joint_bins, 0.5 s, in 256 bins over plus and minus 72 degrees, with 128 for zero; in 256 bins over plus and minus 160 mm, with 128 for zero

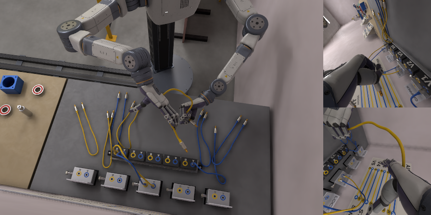R joints 111 55 -91 94 68 -60 -23, 680 -320 376, 55 -51 -66, 64 77 -6, 96, tips 15 -36 107, 21 129 108, 4 130 109, -12 130 105, -30 124 85. L joints 84 9 -101 66 7 13 -3, 687 -179 178, 81 -53 -24, 55 83 2, 0, tips 35 -66 101, 21 -42 64, 5 -41 64, -10 -38 58, -22 -37 54. Torso joints 709. Base. Camera 962 -377 1184, -36 12 -92, 34 94 -1

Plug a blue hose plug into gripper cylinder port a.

126 131 126 139 91 135 136 255 128 128 128 128 128 128 128 128 128 128 128 128 128 128 128 128 128 128 128 128 128 128 0 128 128 128 128 128 128 128 128 128 128 128 128 128 128 128 128 128 128 128
